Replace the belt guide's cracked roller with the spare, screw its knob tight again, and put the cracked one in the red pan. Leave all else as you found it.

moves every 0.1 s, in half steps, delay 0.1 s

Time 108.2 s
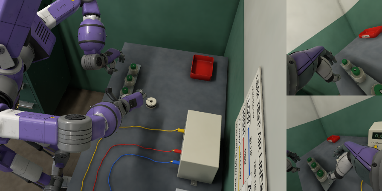C550 R487752458480564574596500526057t515510624i524582625m506583625r490540566e453677360 L469755508520593530465536414041t515481624i524426626m506425625r490460566e438673530

L463504512502420456500e541522449
L463502512500420451500e530510460
L462506511498424448500e516516480
L462506511496424443500e508508490
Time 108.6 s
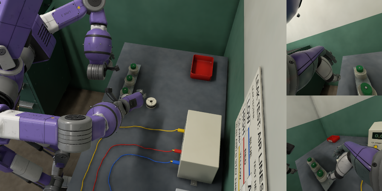C550 R487752458480564574597500526057t515510624i524582625m506583625r490540566e453677360 L461755511529584545531536412041t515481624i524426626m506425625r490460566e448676519

L463508512494430444500e498502506
L469508509494440448500
L476506508493452457500
L483506506495468468500
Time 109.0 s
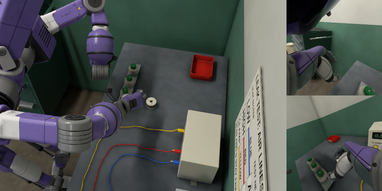C550 R487752458480564574597500526057t515510624i524582625m506583625r490540566e453677360 L454756514536573558577511438041t515481624i524426626m506425625r490460566e448677520

L488504504496482481500
L495502502497490490500
L500500500499496497500
L500500500
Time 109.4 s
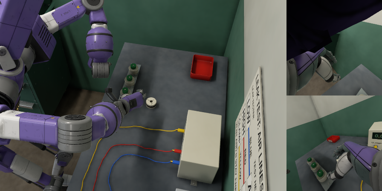C550 R487752458480564574596500526057t515510624i524582625m506583625r490540566e453677360 L452756514538570561586499448041t515481624i524426626m506425625r490460566e445678523

hold
hold
B500502493
B500505482
B501508468
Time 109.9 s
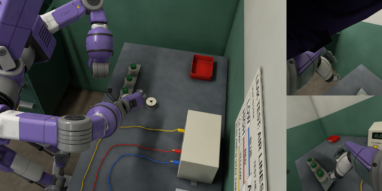C550 R487752457480564574597500526057t515510624i524582625m506583625r490540566e452677360 L453756514538570561585500447041t515481624i524426626m506425625r490460566e446678523

B502511456
B502514445
B502516437
B503517430
